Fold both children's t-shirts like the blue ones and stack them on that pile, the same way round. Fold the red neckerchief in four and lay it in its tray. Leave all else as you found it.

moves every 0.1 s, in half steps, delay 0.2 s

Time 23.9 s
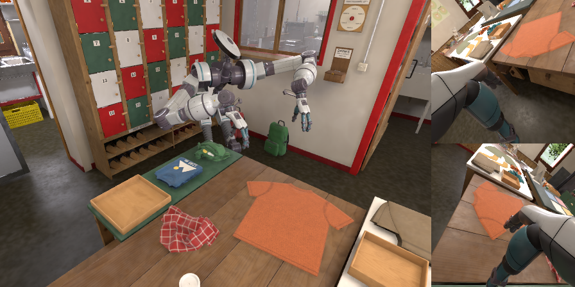C530 R540673551500600500551500414119t521486652i530630654m506630655e424666602 L643673604500600500476500597119t521514652i530370654m506370654e685596734

B527536475
B528537474
B528538474
B528539473
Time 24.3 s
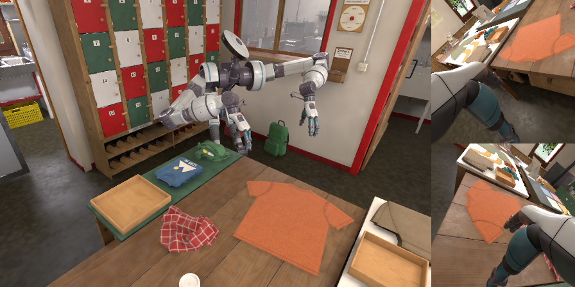C530 R543673544500600500545500411119t521486652i530630654m506630655e431666603 L650673589500600500483500599119t521514652i530370654m506370654e701596716

B529540473
B530540472
B531540472
B531540472
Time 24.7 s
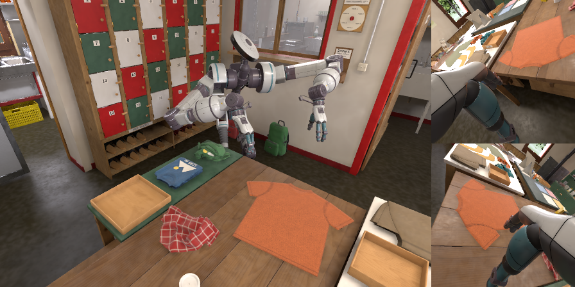C530 R547673536500600500537500407119t521486652i530630654m506630655e440666604 L657673573500600500491500600119t521514652i530370654m506370654e718596695

B531541472
B531541471
B531542471
B531542471
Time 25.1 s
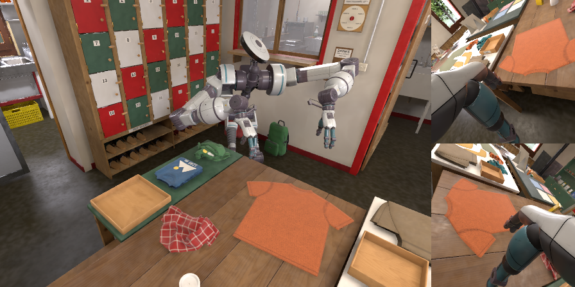C530 R550673527500600500530500404119t521486652i530630654m506630655e449666604 L663673554500600500499500600119t521514652i530370654m506370654e733596671

B531541471
B531541471
B530541471
B530541472
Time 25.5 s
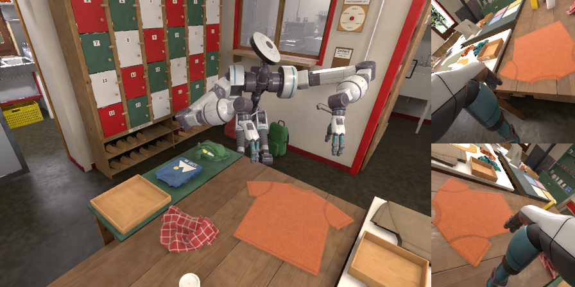C530 R552673519500600500522500403119t521486652i530630654m506630655e458666603 L667673538500600500507500600119t521514652i530370654m506370654e747596646

B530540472
B530540472
B530539472
B529539473
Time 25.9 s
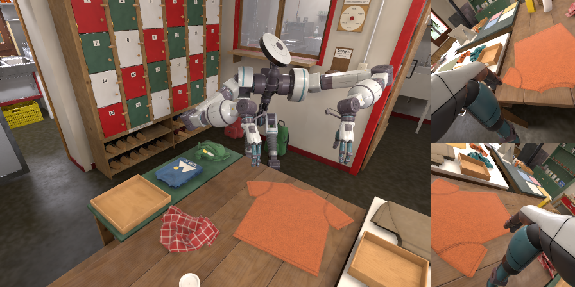C530 R554673509500600500513500401119t521486652i530630654m506630655e466666602 L669673517500600500516500599119t521514652i530370654m506370654e758596620

B528538474
B528537475
B527536475
B526535475
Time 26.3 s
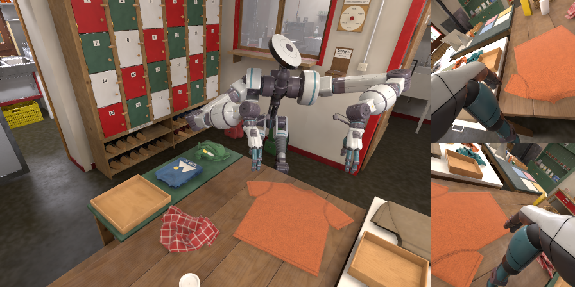C530 R554673501500600500506500400119t521486652i530630654m506630655e475666599 L670673501500600500523500597119t521514652i530370654m506370654e767596595

B525534476
B525533477
B524532478
B523531479
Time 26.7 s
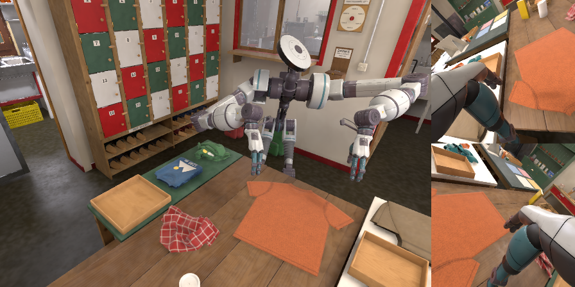C530 R554673492500600500498500400119t521486652i530630654m506630655e482666597 L669673482500600500531500595119t521514652i530370654m506370654e773596571

B522530480
B520528480
B519527481
B518525483
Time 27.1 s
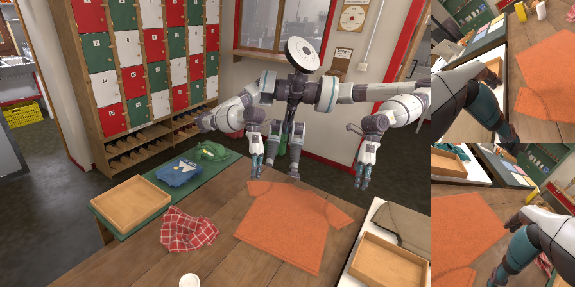C530 R554673485500600500492500400119t521486652i530630654m506630655e488666594 L668673468500600500537500593119t521514652i530370654m506370654e778596550

B518523484
B516522485
B515520486
B513519487
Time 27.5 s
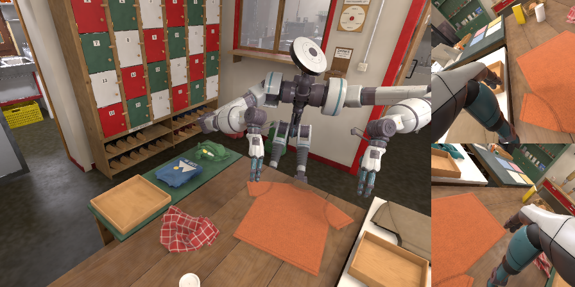C530 R553673481500600500487500401119t521486652i530630654m506630655e493666592 L667673458500600500541500591119t521514652i530370654m506370654e780596532

B512517488
B511515490
B510513491
B508511492
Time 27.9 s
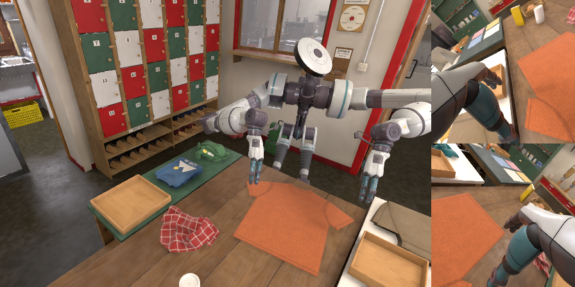C530 R552673476500600500483500401119t521486652i530630654m506630655e497666590 L665673449500600500545500589119t521514652i530370654m506370654e781596519

B507509493
B505507495
B504506497
B502504498
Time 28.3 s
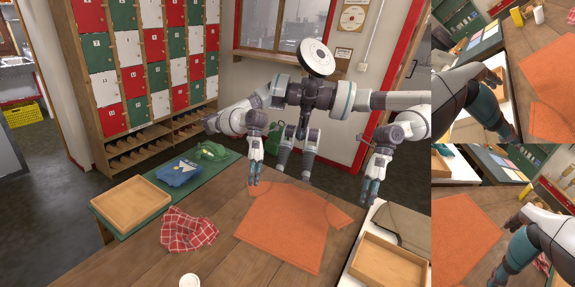C530 R552673474500600500481500402119t521486652i530630654m506630655e499666589 L664673444500600500547500588119t521514652i530370654m506370654e781596511

hold
hold
hold
hold
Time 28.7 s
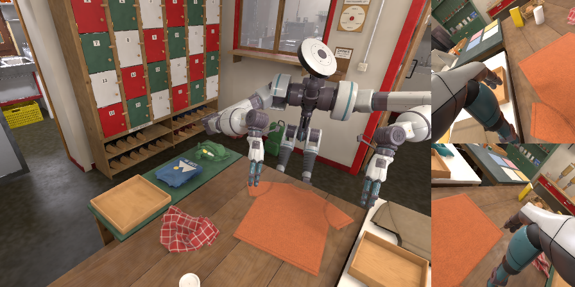C530 R552673473500600500480500402119t521486652i530630654m506630655e500666588 L664673443500600500547500588119t521514652i530370654m506370654e782596509

hold
hold
R506502492t500502501i500498501m500497500 L499500502t500498501i500502501m500503500
R512502481500502500500t500506501i500494501m500494500 L498500504t500494501i500506501m500506500
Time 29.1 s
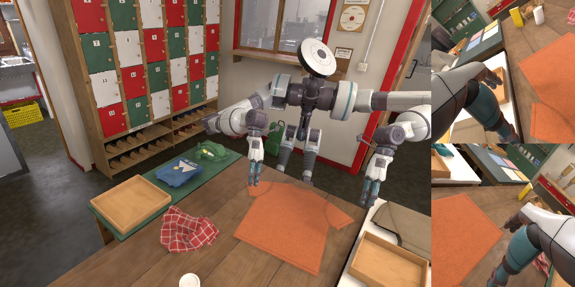C530 R552673473500600500480500402119t521486652i530630654m506630655e500666588 L663673443500600500547500588119t521514652i530370654m506370654e782596509

R524506465500504500500t500509501i500491501m500491500 L498502506t500491501i500509501m500509500
R535508450500504500500t500510501i500490500m500489500 L497504507t500490501i500510500m500511500
R545512437500506500500t500510500i500490500m500489500 L496506509t500490500i500510500m500511500
R547514431499508502500t500511500i500490500m500489500 L497506512t500489500i500510500m500511500
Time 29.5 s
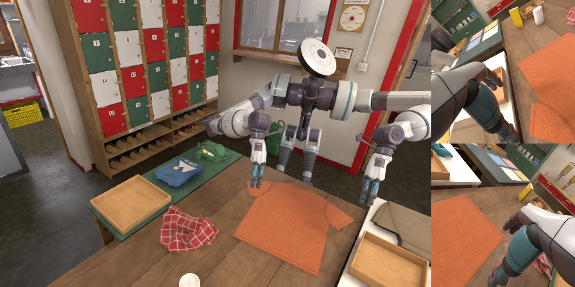C530 R554673469500600500479500402111t522492653i530623655m506625654e502666584 L663673444501600500547500588111t522508653i530377655m506376654e782596509

R550516430499506502500t500511500i500490500m500489500 L497508512500502500500t500489500i500510500m500511500
R549516432499506502500t500511500i500489500m500489500e546500435 L497510512t500489500i500511500m500511500
R546516433497508501500t500511500i500489500m500489500e546498439 L495514511t500489500i500511500m500511500
R546518435498508499500t500510500i500489500m500489500e546500444 L495516511t500490500i500511500m500511500
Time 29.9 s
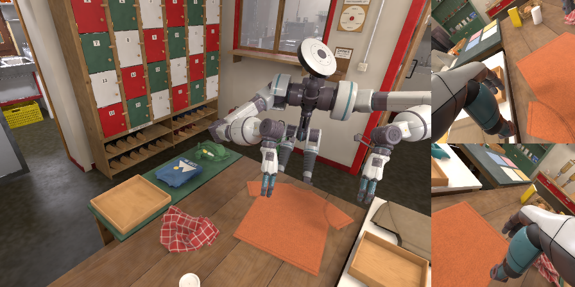C530 R565677454500600501474501403081t522507653i530608655m506609654e511668569 L662675446501600500548500588081t522493653i530391655m506391654e781596509

R545520437498506499500t500510500i500489500m500489500 L495516511t500490500i500511500m500511500
R541520439497506501500t500509500i500489500m500489500 L497518512t500491500i500511500m500511500
R541522441497508501500t500509500i500495500m500495500 L498518510499502502500t500491500i500505500m500505500
R539522445497508501500t500503500i500495500m500495500 L498520510t500498500i500505500m500505500
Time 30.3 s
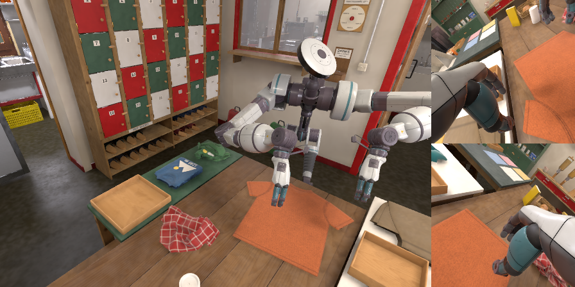C530 R575680440500600501469501405055t522519653i530595655m506595655e521668556 L661678449501600500548500588055t522481653i530405655m506405654e781597508

R538524447499506502500t500503500 L497522507t500497500
R536524448499506502500t500499500i500499500m500499500 L497522507t500501500i500501500m500501500
R533524449498508499500t500507499i500495499m500498499e544496464 L497522507t500493499i500505499m500502499
R532526451498508499500t500501500i500499500m500499500 L497524507t500499500i500501500m500501500
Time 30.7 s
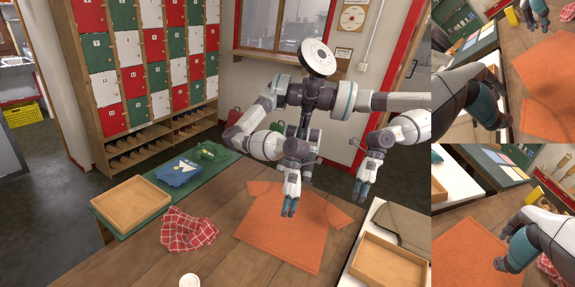C530 R583685428500600501465501407043t522525653i530588655m506589654e532668547 L661682450500600500549500587044t522475653i530412655m506411654e781598508

R531524454497506501500t500502500i500498500 L497526507500502500500t500497500i500502500
R532528457497506501500i500502500 L498526506i500498500
R529528458497508501500 L499528506t500499500
R526528459498508499500 L500528504
